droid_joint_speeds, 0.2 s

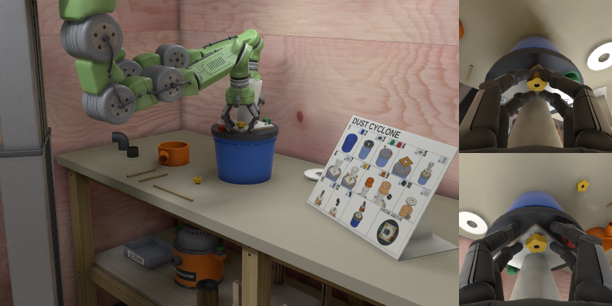R joints -33 13 76 19 48 -115 -85, 537 144 199, 11 27 -96, -93 37 0, 45, tips 18 -30 147, 18 31 146, -18 32 146, -18 -30 146. L joints 16 32 60 13 75 -150 -151, 597 287 212, -9 -25 -96, 93 -37 1, 13, tips 20 14 144, 18 -16 145, -18 -6 141, -18 14 145. Torso joints 707. Base. Camera 109 -1577 594, 21 94 -27, 98 -22 0

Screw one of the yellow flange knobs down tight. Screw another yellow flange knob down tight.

[0.01, 0.01, -0.09, 0.01, -0.04, 0.08, -0.06, 0.66, 0.000, 0.005, -0.002, 0.000, 0.000, 0.000, 0.000, -0.005, 0.001, 0.000, 0.006, 0.002, -0.02, 0.13, -0.16, 0.02, -0.06, 0.08, 0.01, 0.61, -0.004, 0.037, 0.003, 0.000, -0.024, 0.001, 0.000, -0.041, 0.001, 0.000, 0.015, 0.000, -0.001, 0.000, 0.000, 0.00]
